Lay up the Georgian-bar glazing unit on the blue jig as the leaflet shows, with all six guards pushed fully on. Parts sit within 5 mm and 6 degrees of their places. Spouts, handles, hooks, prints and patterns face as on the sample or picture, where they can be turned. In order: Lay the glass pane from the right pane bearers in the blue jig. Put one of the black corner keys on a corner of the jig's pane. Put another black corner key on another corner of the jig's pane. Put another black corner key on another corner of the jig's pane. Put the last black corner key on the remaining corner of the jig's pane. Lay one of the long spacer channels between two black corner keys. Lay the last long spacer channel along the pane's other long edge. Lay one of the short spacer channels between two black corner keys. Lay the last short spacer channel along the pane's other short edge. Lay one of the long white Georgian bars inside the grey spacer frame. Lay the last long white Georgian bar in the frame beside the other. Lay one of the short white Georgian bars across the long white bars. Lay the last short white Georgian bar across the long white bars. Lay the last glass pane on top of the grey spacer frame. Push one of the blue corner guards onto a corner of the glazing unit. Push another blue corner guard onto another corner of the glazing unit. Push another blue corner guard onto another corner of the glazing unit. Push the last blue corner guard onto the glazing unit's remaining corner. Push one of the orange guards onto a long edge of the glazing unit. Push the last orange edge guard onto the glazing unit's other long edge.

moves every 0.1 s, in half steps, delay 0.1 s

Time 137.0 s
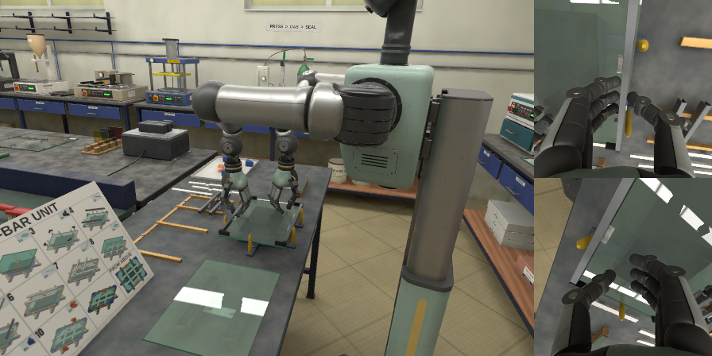C520 R519630525499600500408499461020t500480645i523518647m500518647r477518647e545527585 L476630515507600498404507526012t500516644i523487647m500487646r477486646e470528451

R497490500 L499474492i500497500m500498500r500498500
R487484508502504501500 L496466475502506501500m500498500
R474478516502508501500 L492464453502512501500t500502501i500497500m500497501r500497501
R453476528500516503500 L485464424502516501500t500506501i500494500m500494500r500494500e475464431
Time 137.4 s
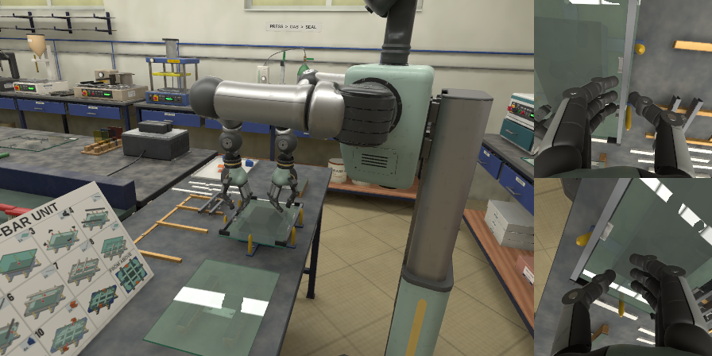C520 R518628526499600500408499462020t500480645i523518647m500518647r477518647e545526586 L476625513507600498404507527015t500517644i523484647m500484646r477484646e469525448

R436478543500522503500 L479468402502520501500t500509501i500491500m500491500r500491500
R419482556500528503500e505482503 L476470388502524501500t500511500i500489500m500489500r500489500
R406488564500532503500 L475474379502528501500t500512500i500489500m500488500r500489500
R402498566500534503500 L474480374503528502500t500513500i500489500m500488500r500489500
